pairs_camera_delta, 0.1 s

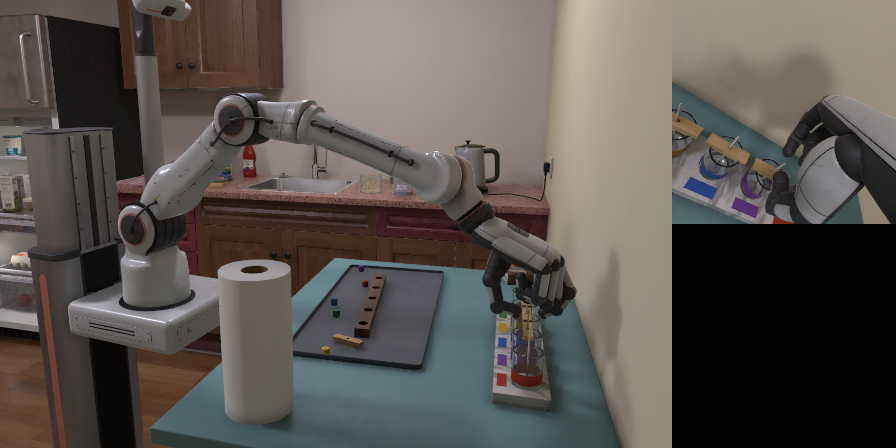R 339 167 980, 9 98 18, 93 -2 -36, 12, tips 25 43 154, 25 90 157, 9 61 98, -14 58 85, -32 58 77. Base. Camera 486, 0 -98 -22

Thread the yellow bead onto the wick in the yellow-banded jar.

position x=-17 y=-25 z=-2 rotation rx=+0.0 ry=+2.7 rz=+0.7 grip=-1 thumb thumb_x=+0 thumb_y=+1 thumb_z=+0 index index_x=+0 index_y=+0 index_z=+0 middle middle_x=-1 middle_y=+1 middle_z=+6 ring ring_x=+0 ring_y=+0 ring_z=+2 little little_x=+1 little_y=-2 little_z=+6 | base forward=+0 left=+0 turn_left=+0.0
